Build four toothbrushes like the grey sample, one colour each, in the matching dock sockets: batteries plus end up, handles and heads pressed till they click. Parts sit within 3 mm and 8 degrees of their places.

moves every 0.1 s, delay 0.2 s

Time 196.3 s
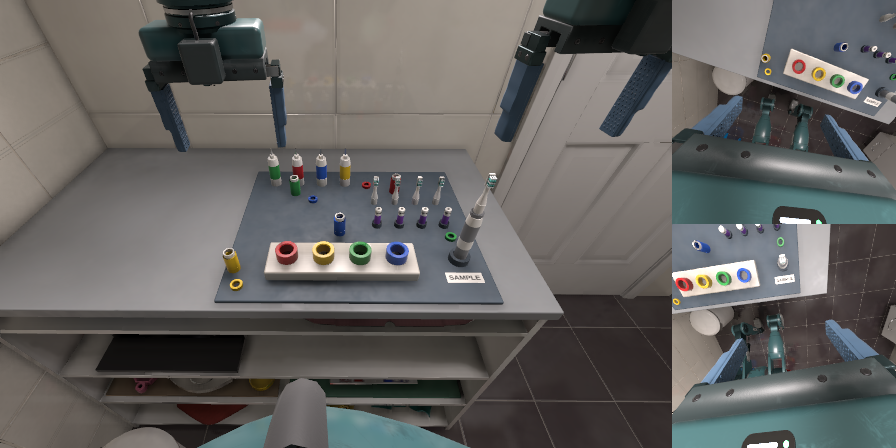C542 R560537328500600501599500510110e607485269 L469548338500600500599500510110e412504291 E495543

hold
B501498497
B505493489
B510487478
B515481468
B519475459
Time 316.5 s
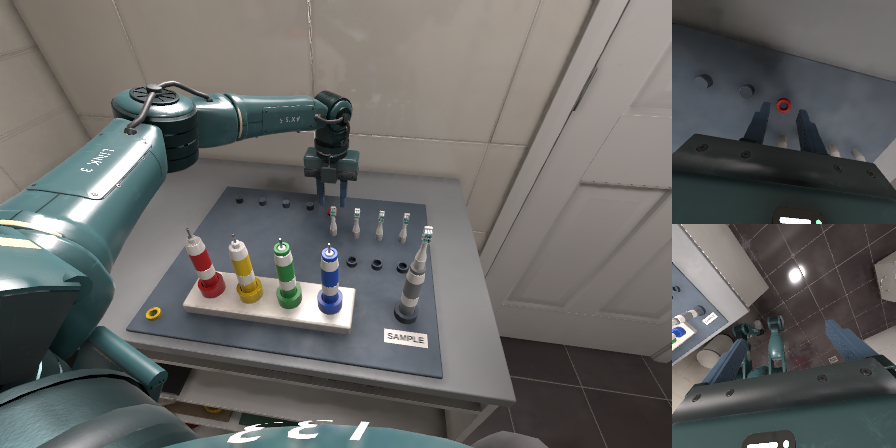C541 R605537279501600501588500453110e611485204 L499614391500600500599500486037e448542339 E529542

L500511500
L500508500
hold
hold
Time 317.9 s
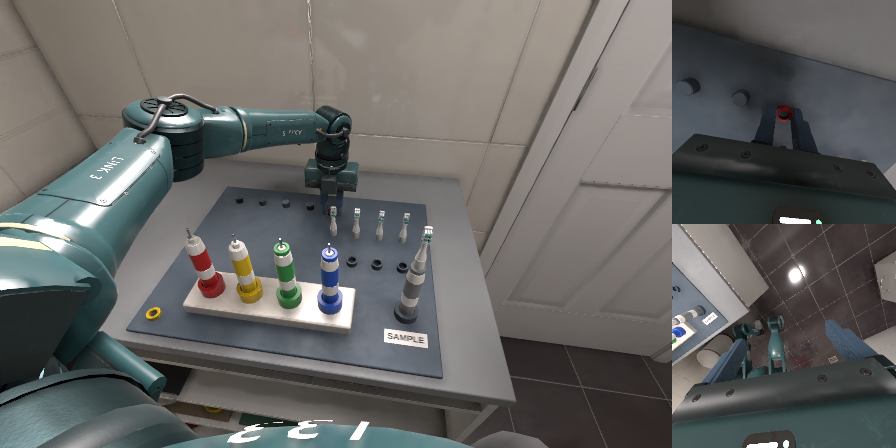C541 R605537279501600501588500453110e611485204 L499619391500600500599500486021e449545339 E529542

L488475487
L480470478
L475468471
L472468468
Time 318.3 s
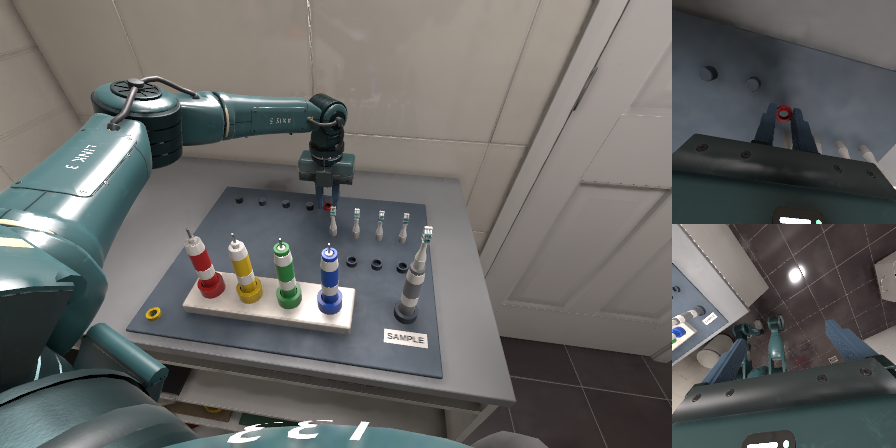C541 R605537279501600501588500453110e611485204 L493607384500600501599500486021e438537337 E529542

L470470467
L470471466
L470471466
L469471465
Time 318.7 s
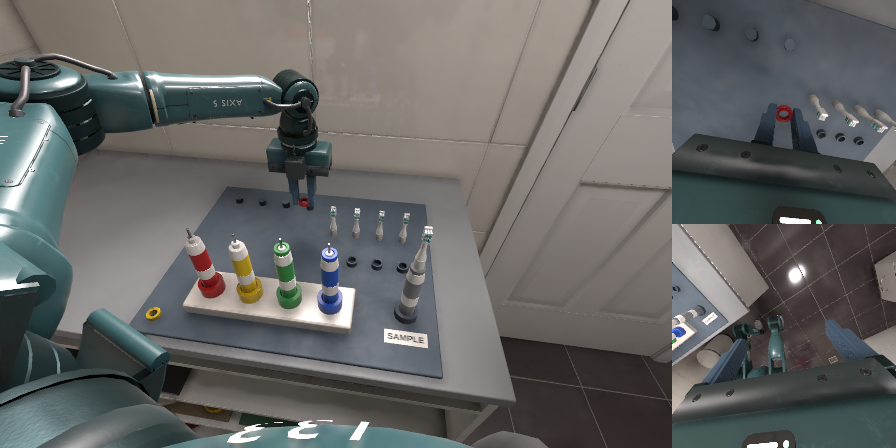C541 R605537279501600501588500453110e611485204 L480594370500600501599500486021e419532330 E529542

L469473465
L469474465
L469474465
L468474464
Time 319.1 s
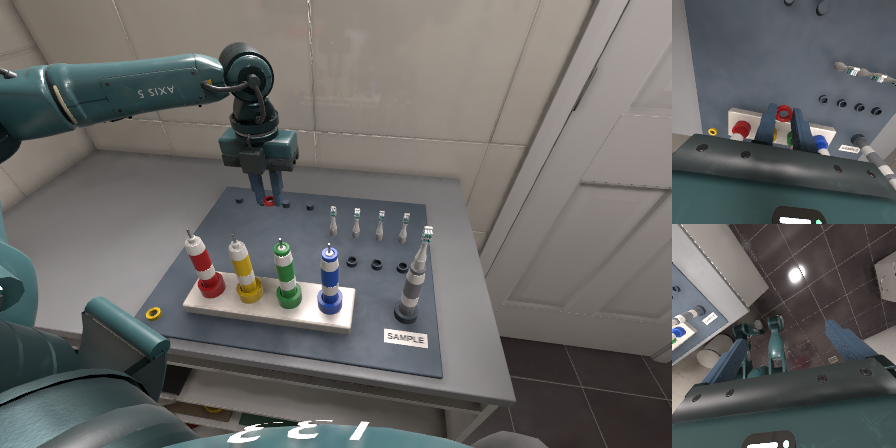C541 R605537279501600501588500453110e611485204 L469583356500600501599500486021e403532319 E529542

L467476464
L467479464498500500500
L471484468
L475490472
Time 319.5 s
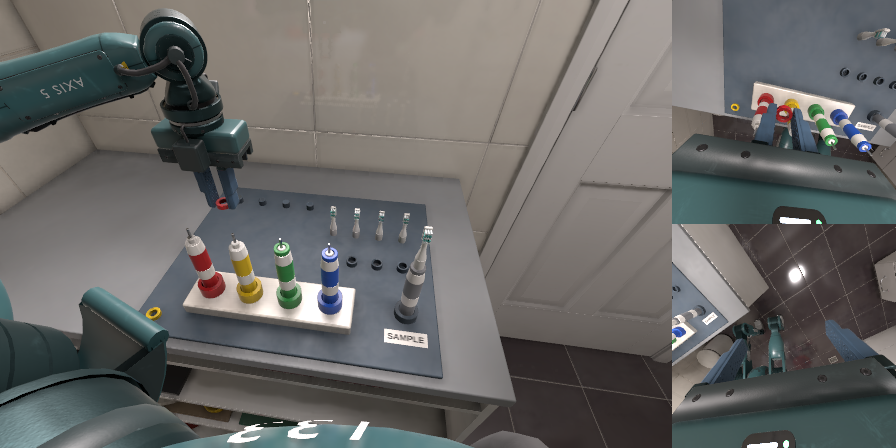C541 R605537279501600501588500453110e611485204 L455573341500600501599500486021e390536305 E529542

L484500482
L493507493
L498507498
hold
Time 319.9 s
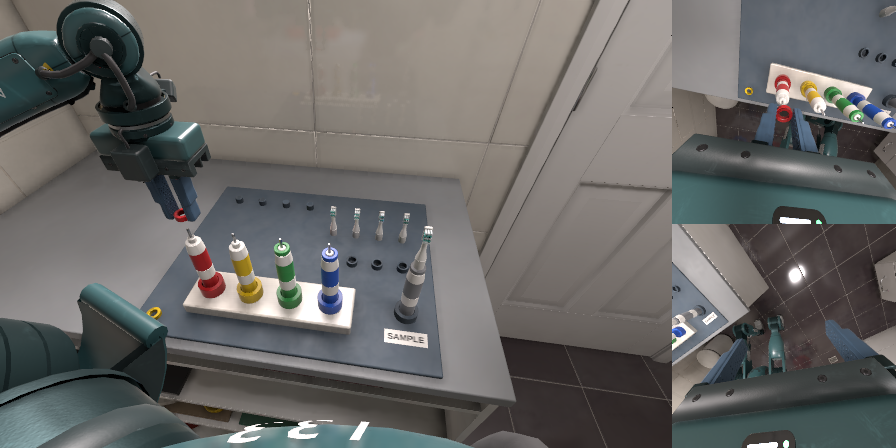C541 R605537279501600501588500453110e611485204 L447572332500600500599500486021e385540297 E529542

L500500500
hold
hold
L500506501
L500512502
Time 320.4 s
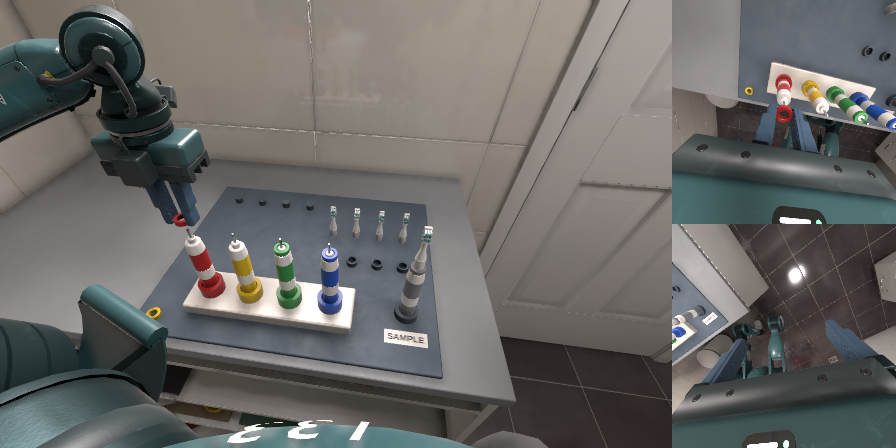C541 R605537279501600501588500453110e611485204 L447573332500600500599500486021e385540297 E529542

L500516501
L500516500
L500513500
L500510500
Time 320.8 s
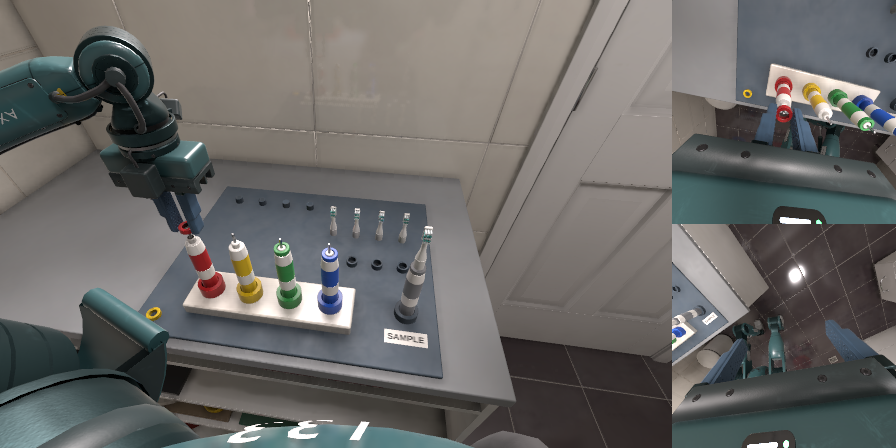C541 R605537279501600501588500453110e611485204 L447579333500600499599500486021e384541295 E529542

L500508500
L500507500e501505498
hold
hold
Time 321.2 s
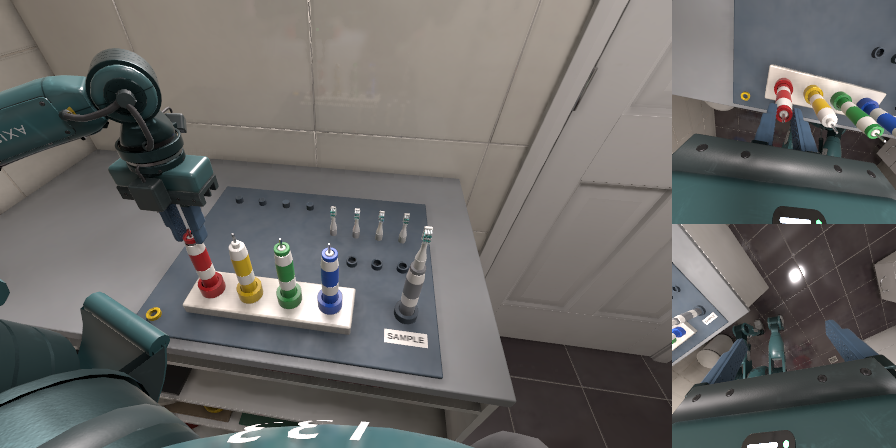C541 R605537279501600501588500453110e611485204 L447582333500600499599500486021e384542295 E529542

hold
hold
L500501500500501500513
hold
hold
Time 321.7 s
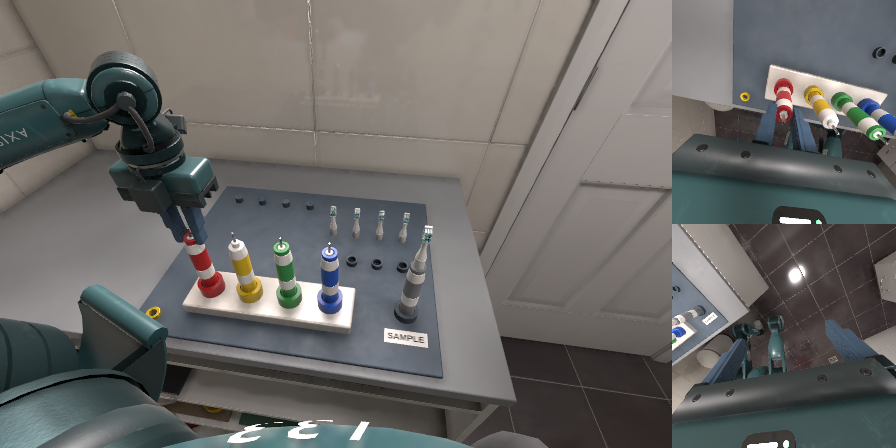C541 R605537279501600501588500453110e611485204 L447582333500600500599500485026e384542295 E529542

hold
L500495500
L500486500
L496479498500499500503
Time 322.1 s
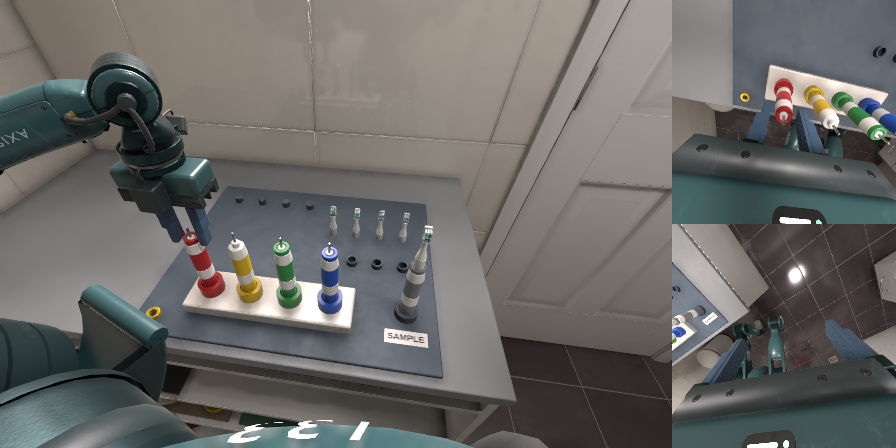C541 R605537279501600501588500453110e611485204 L447582333500600500599500485034e384542295 E529542

L488476495
L477486491500500500500
L467505487
L463524485e486515453
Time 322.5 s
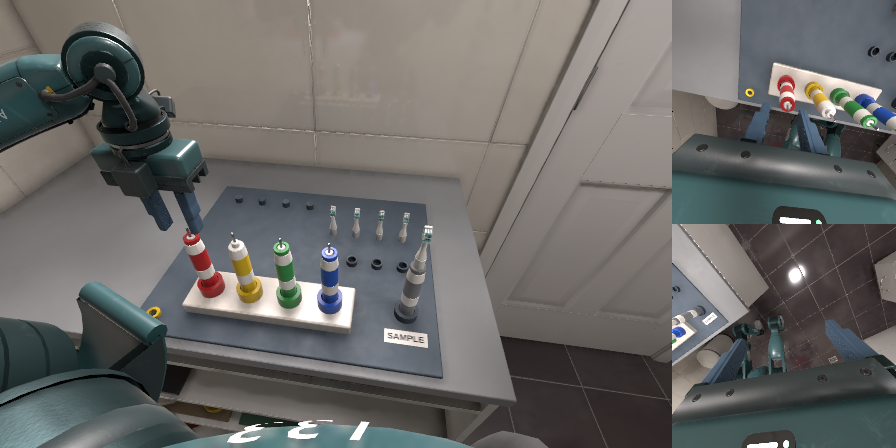C541 R605537279501600501588500453110e611485204 L442573331500600500599500486037e383543291 E529542

L467536487e487503449
L473543489e491495454
L479547492e494497463
L485548494e498498477
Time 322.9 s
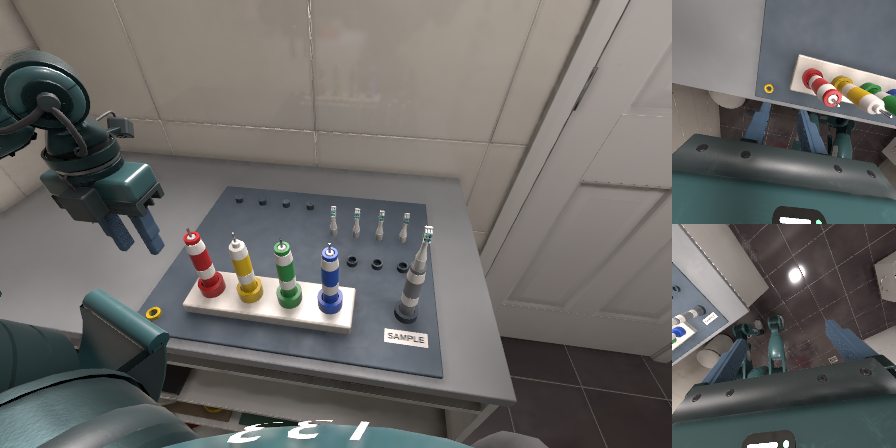C541 R605537279501600501588500453110e611485204 L429586325500600500599500485037e378547270 E529542

L491546497501500500500e499497487
L495538498e500500494
L498525499
L500513500
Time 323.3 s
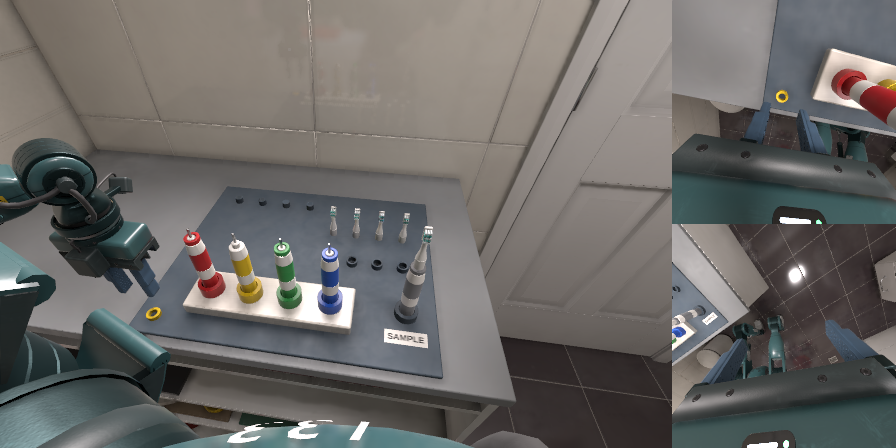C541 R605537279501600501588500453110e611485204 L423606323500600500599500485037e377546264 E529542

L500505500
L500501500
hold
hold
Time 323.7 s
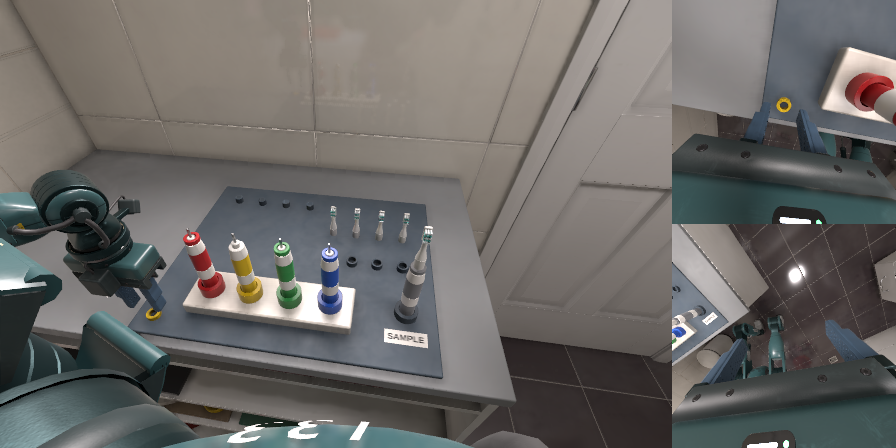C541 R605537279501600501588500453110e611485204 L423611323500600500599500485037e377546264 E529542

hold
L500505500
L500511499
L500514499
L500513500
L500510500
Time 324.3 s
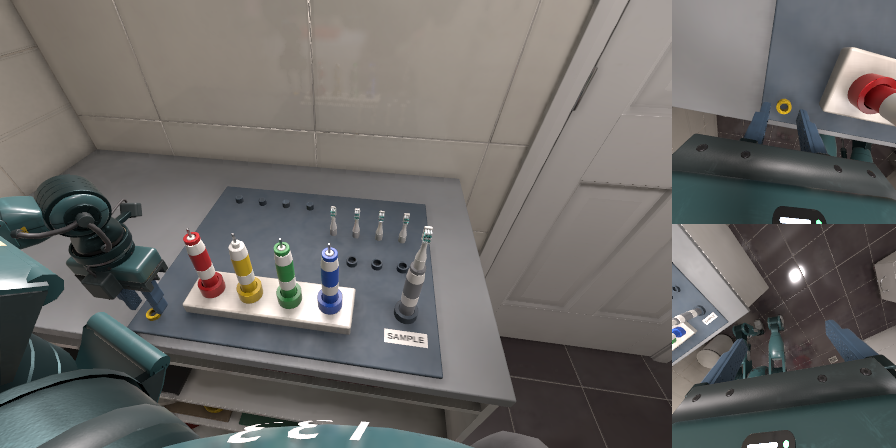C541 R605537279501600501588500453110e611485204 L423615322500600500599500485037e377545265 E529542

L500507500
hold
hold
L500500500500500500463
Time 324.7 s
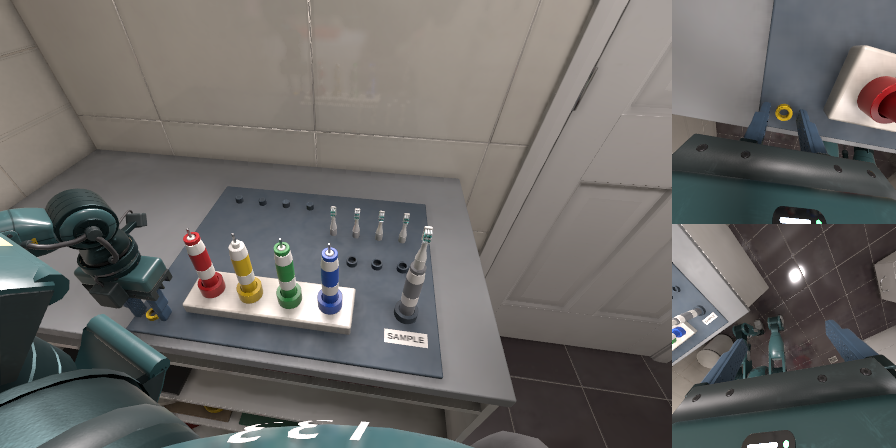C541 R605537279501600501588500453110e611485204 L423618323500600500599500485037e377545266 E529542

hold
hold
hold
hold
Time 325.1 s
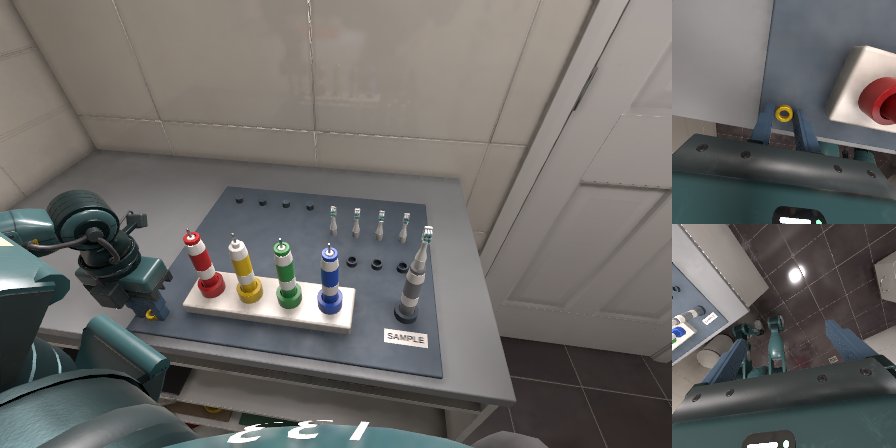C541 R605537279501600501588500453110e611485204 L423618323500600500599500485022e377545266 E529542

hold
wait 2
L500493500
L501484500e500504495
L503472501e500504496
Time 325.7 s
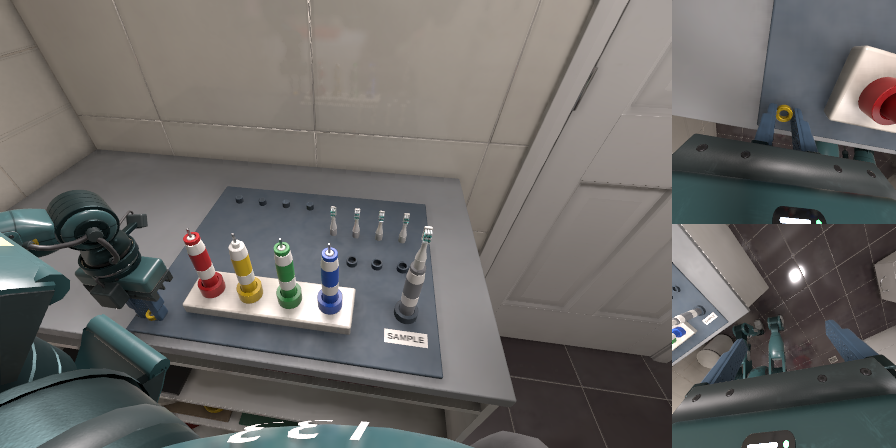C541 R605537279501600501588500453110e611485204 L423617323500600500599500485021e377545265 E529542

L507462501e500502500
L512457502e501501509
L517455503e501500517
L522456504e502499526
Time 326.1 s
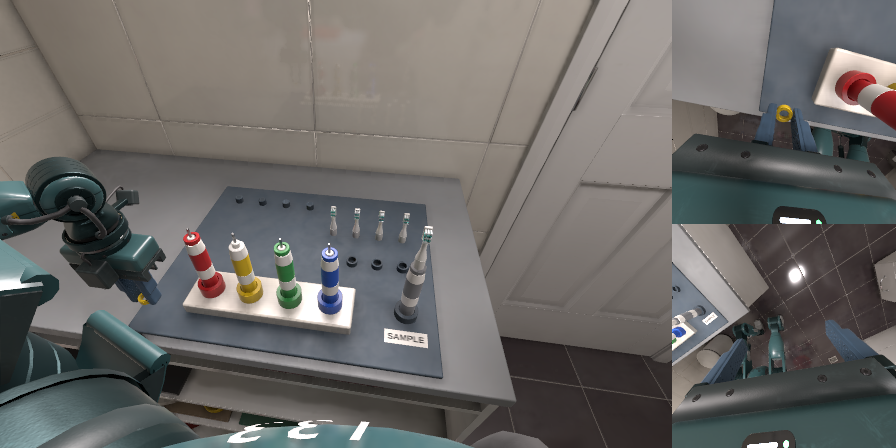C541 R605537279501600501588500453110e611485204 L427599323500600501599500485021e377546266 E529542

L526458504e505497534
L530461505e508493541
L533463505e512490546
L536465506
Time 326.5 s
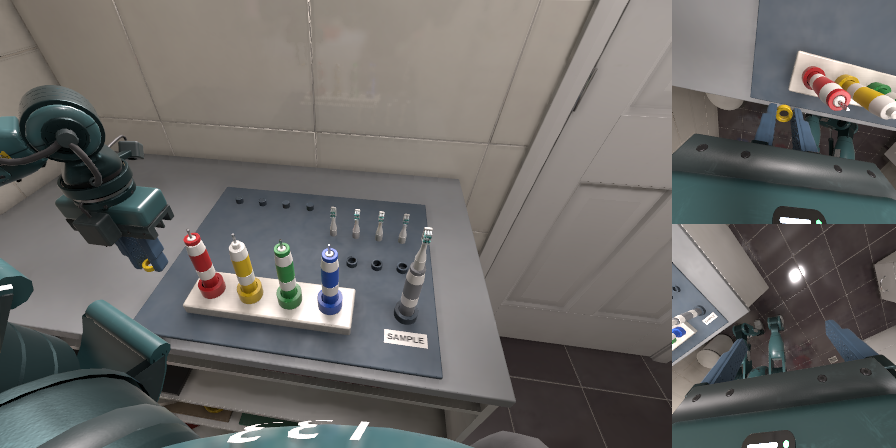C541 R605538279501600501588500453110e611485204 L439582325500600501599500485021e379545279 E529542

L538468507
L541474507
L541481507
L535495506
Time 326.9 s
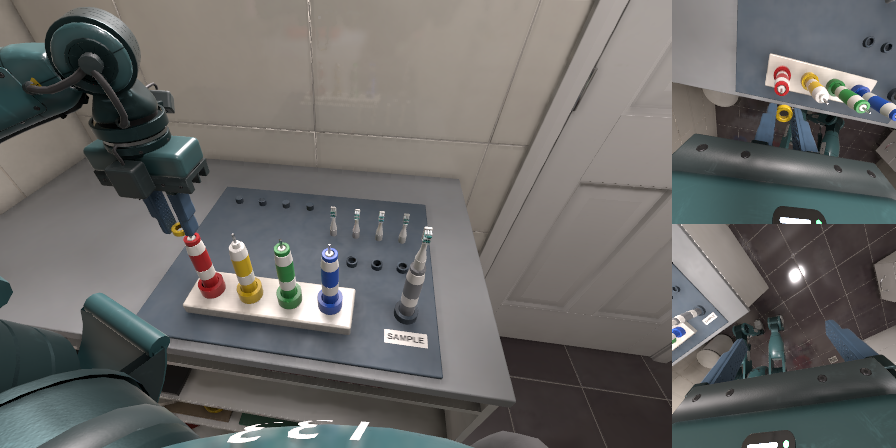C541 R605537279501600501588500453110e611485204 L453570328500600500599500485021e387538300 E529542

L525507504
L513513502
L504512501500500500500
L500507500
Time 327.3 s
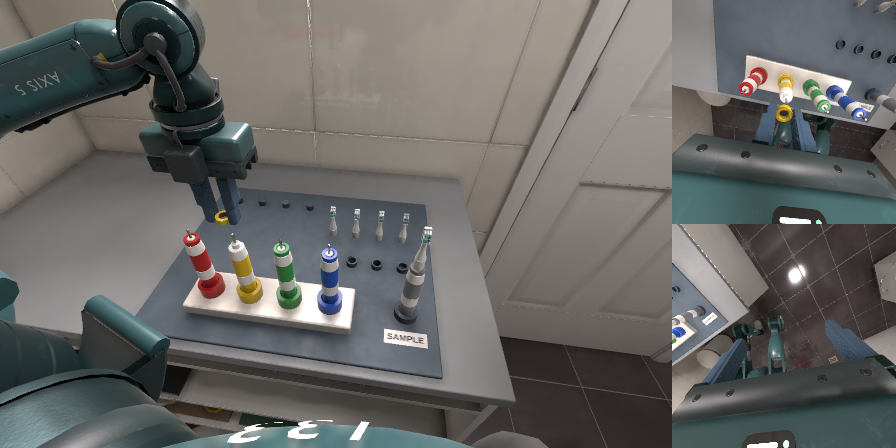C541 R605537279501600501588500453110e611485204 L465572330500600500599500485021e394534310 E529542

L500502500
hold
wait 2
L499507500
L499513500
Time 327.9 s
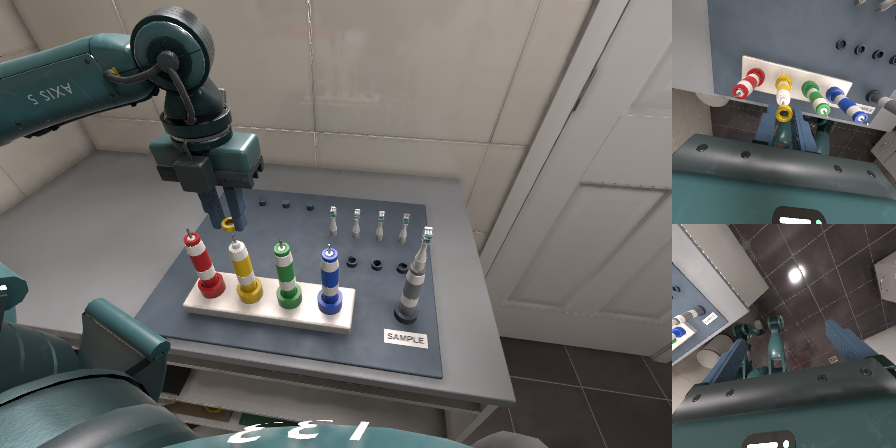C541 R605537279501600501588500453110e611485204 L465573330500600500599500485021e394535310 E529542

L499516500
L500515501
L500513500
L500510500
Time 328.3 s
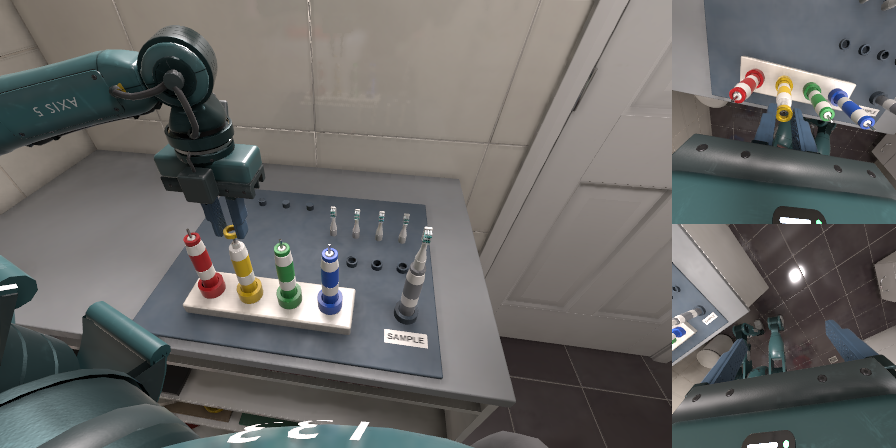C541 R605537279501600501588500453110e611485204 L464578330499600500599500486021e393536309 E529542

L500508500
L500507500
L500504500
hold
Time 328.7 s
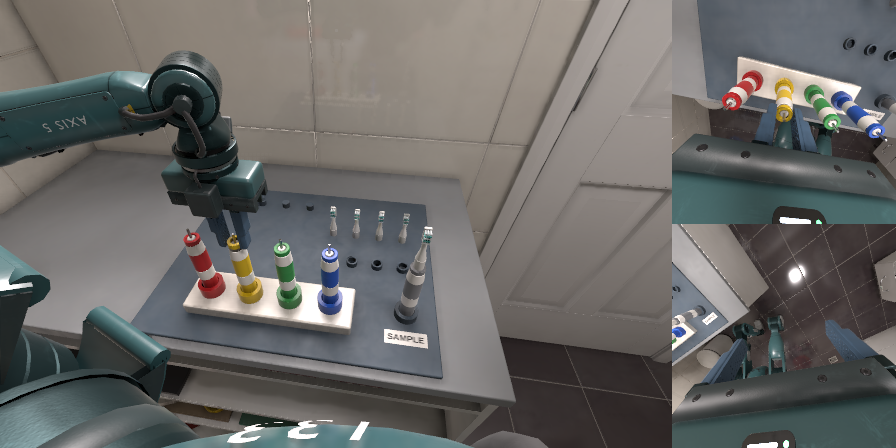C541 R605537279501600501588500453110e611485204 L464583330500600500599500485021e393537309 E529542

hold
L500502500500500500513
hold
hold
hold
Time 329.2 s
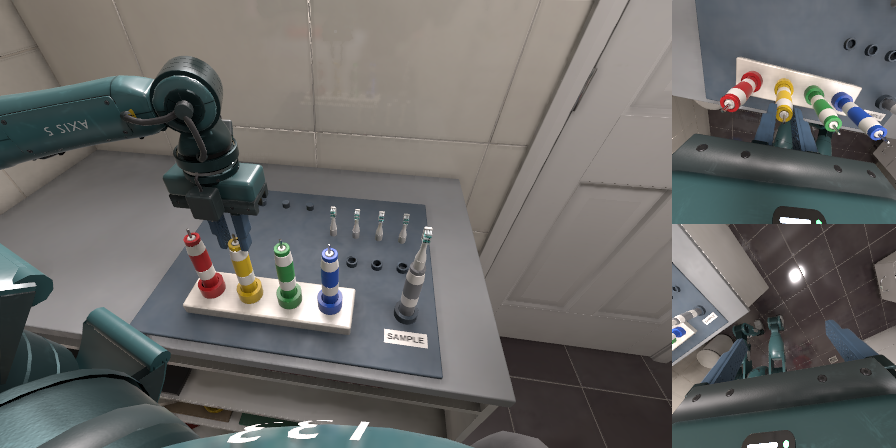C541 R605537279501600501588500453110e611485204 L464583330500600500599500485033e393537309 E529542

L500494500
L500486500
L506478503500500500496
L516473508
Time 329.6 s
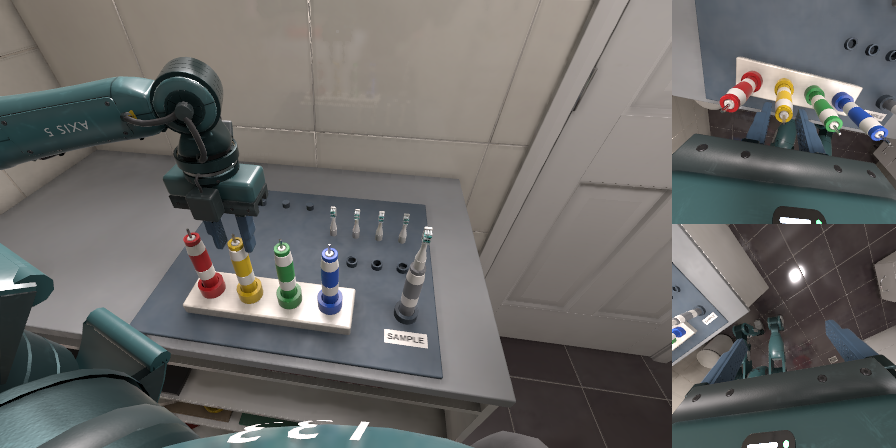C541 R605537279501600501588500453110e611485204 L464582330500600500599500485034e393537309 E529542

L528477514
L539487520e536484532
L545497524
L547503525
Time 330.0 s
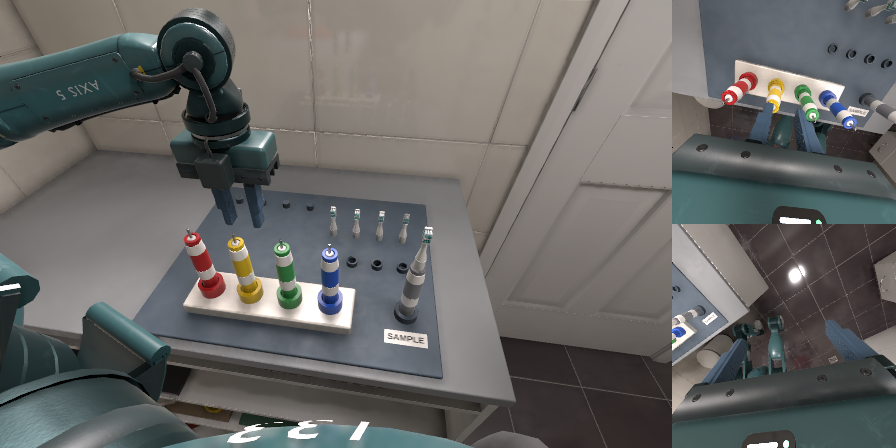C541 R605537279501600501588500453110e611485204 L473572335500600500599500485030e404532320 E529542

L547508524
L547512525
L546514525
L546516524
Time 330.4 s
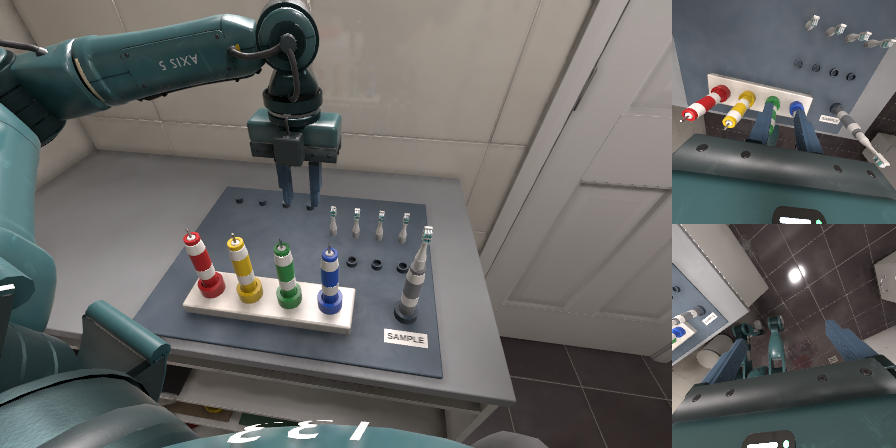C541 R605537279501600501588500453110e611485204 L496574347499600500599501485030e424529332 E529542

L545518523
L545519524
L544521524e546505506
L543523523
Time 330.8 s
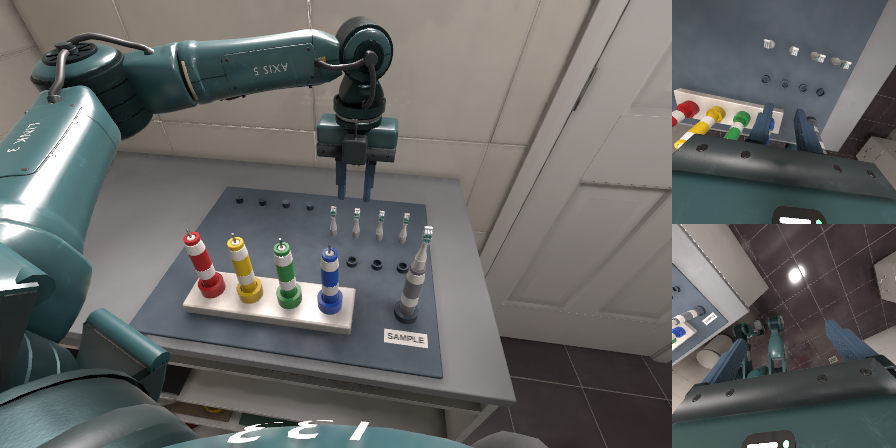C541 R605537279501600501588500453110e611485204 L516581357499600499599501486030e444531338 E529542

L540525522501500499500
L536526520
L526524515
L512520507
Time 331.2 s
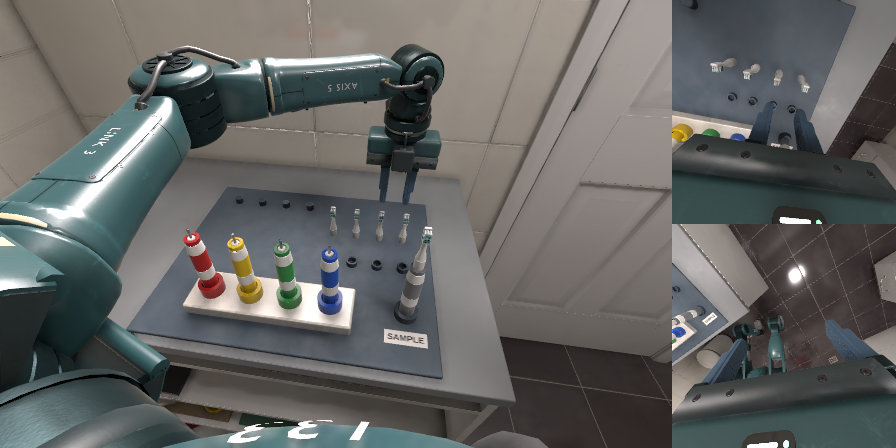C541 R605537279501600501588500453110e611485204 L534592367500600499599500486030e464535338 E529542

L503513503
L500506501
hold
hold
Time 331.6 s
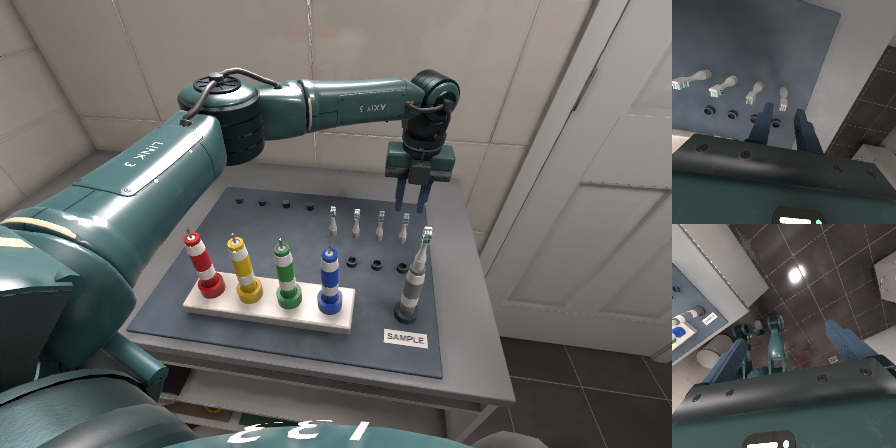C541 R605537279501600501588500453110e611485204 L538597368500600500599500485030e469538338 E529542

hold
hold
L500509500
L499519500
L499529500
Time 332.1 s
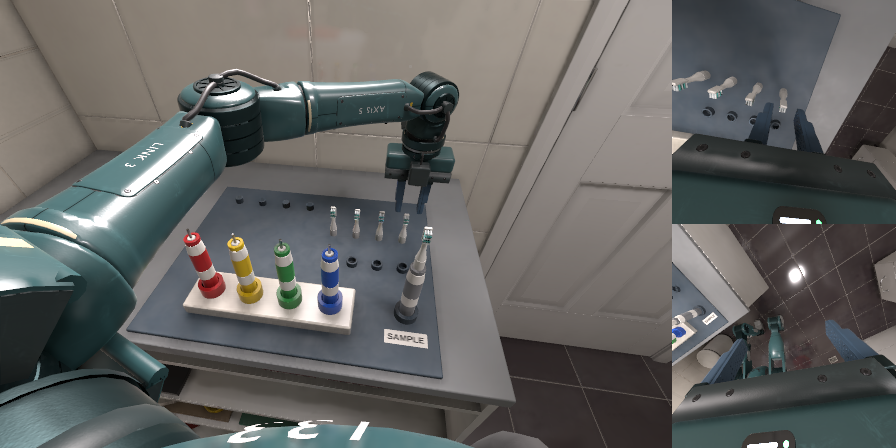C541 R605537279501600501588500453110e611485204 L537599369500600500599500486030e468539338 E529542

L500534501
L500534500
L500528500
L500519500
